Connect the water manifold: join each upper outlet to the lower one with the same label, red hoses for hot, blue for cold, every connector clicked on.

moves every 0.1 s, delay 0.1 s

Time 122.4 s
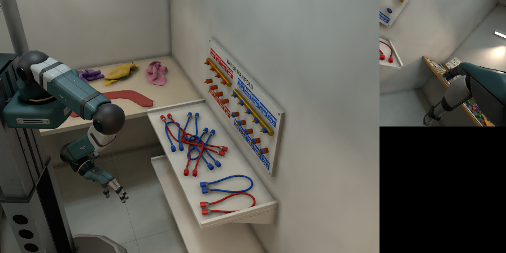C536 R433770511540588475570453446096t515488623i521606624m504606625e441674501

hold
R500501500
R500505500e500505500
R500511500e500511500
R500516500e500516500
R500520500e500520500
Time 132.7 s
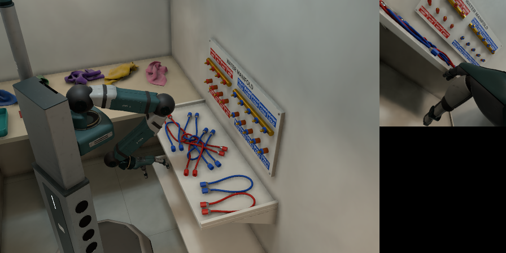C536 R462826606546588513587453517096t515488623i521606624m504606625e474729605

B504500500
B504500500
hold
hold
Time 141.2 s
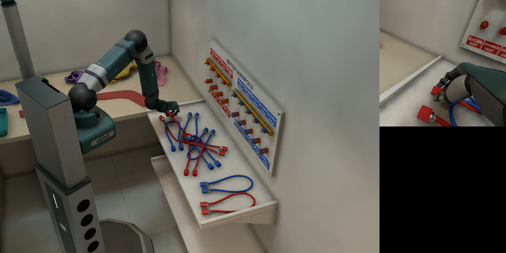C536 R475804699491590543591490540015t514531626i522562627m502559626e444676649

R512443494502509508500
R514440494502512510500
R516439495502513511500
R516439495503513511500
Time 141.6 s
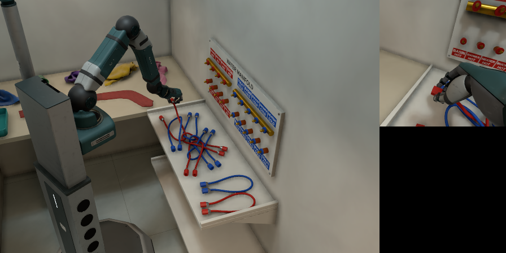C536 R480780697486587547596501526015t514531626i522562627m502559626e439656638

R516439495503514511500
R516439495503514511500
R517439495502513510500
R517439495502514510500
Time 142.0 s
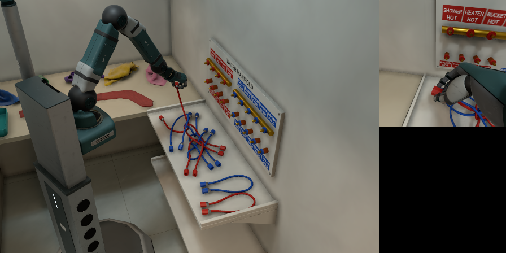C536 R487751695483582555598517505015t513531626i522562627m502560626e427638621

R516439495503514510500
R516439495503514510500
R517439495502514510500
R517439495502514510500
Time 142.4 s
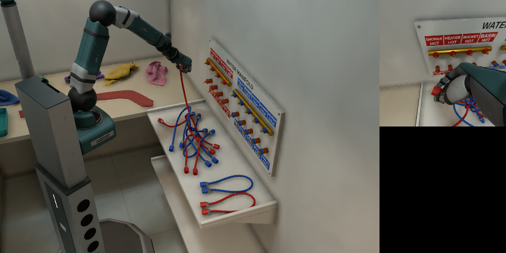C536 R494725693483577562594532486015t513531626i522562627m502560626e419631611

R517438495502514509500
R516438495503514509500
R516439496503515509500
R516440496502515509500
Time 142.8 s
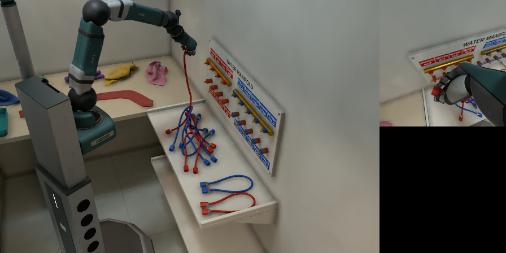C536 R499702692486573567585543470015t513531626i522562627m502560626e416629607

R516440495502514509500
R515440495502514509500
R514440495502515509500
R515440496502515508500
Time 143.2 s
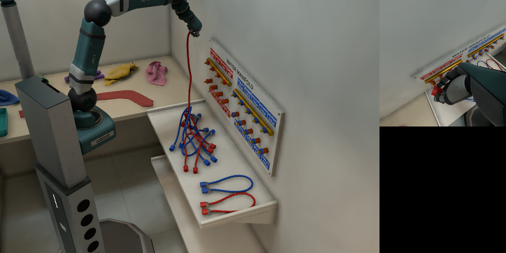C536 R506677690492570571571554455015t513531626i522562627m502560626e418630607

R515440496502514508500
R514442497501514508500
R511451497501512506500
R509462498501509504500
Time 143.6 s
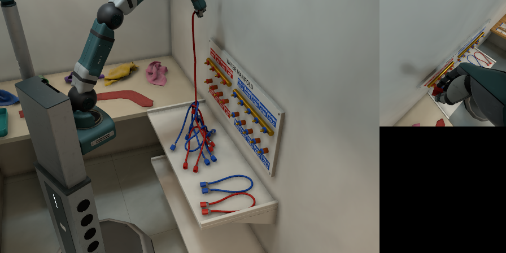C536 R513652688500567574553563443015t511532626i522562627m502561627e428635613

R505475499501506503500
R501488500
hold
hold
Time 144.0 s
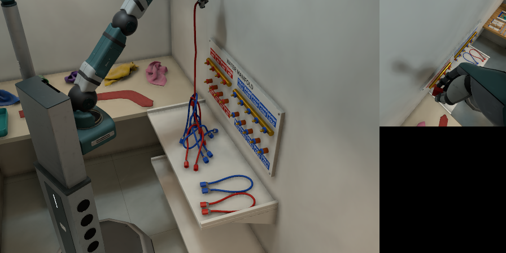C536 R515644687503567574547565440015t510532626i522562627m502562627e439645621

hold
hold
R500500500
hold
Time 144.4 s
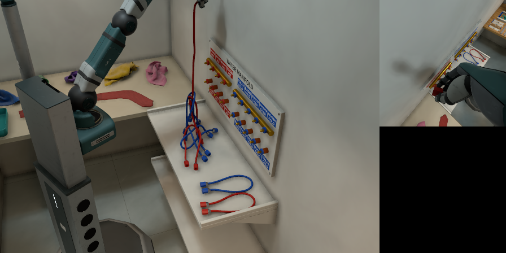C536 R515644688503567574547565440015t510532626i522562627m502562627e439645621

hold
hold
hold
hold
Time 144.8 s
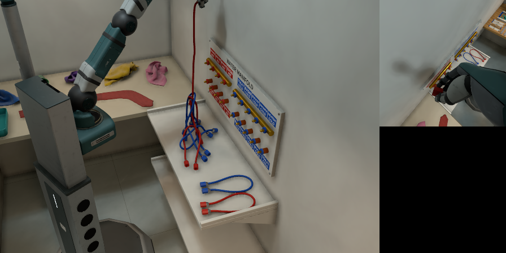C536 R515644688503567574547565440015t510532626i522562627m502562627e439645621

hold
hold
hold
hold
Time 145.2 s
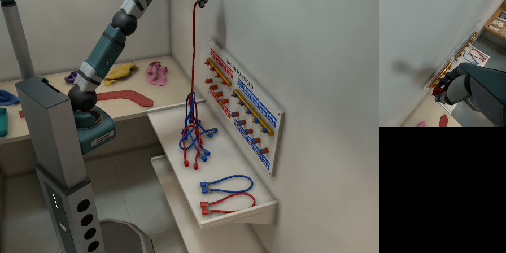C536 R515644688503567574547565440015t510532626i522562627m502562627e439645621

hold
hold
hold
hold
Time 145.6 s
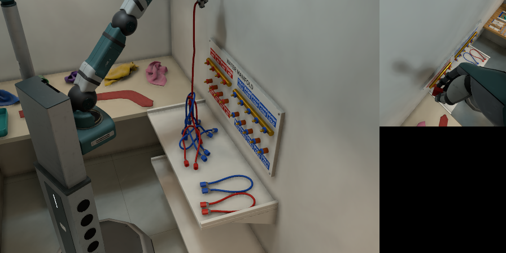C536 R515644688503567574547565440015t510532626i522562627m502562627e439645621

hold
hold
hold
hold
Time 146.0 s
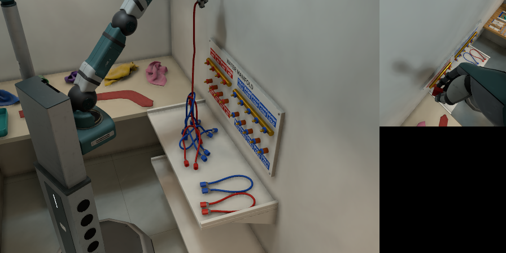C536 R515644688503567574547565440015t510532626i522562627m502562627e439645621

hold
hold
hold
hold
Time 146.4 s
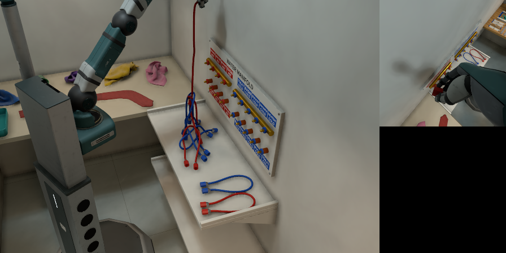C536 R515644688503567574547565440015t510532626i522562627m502562627e439645621

hold
hold
hold
hold
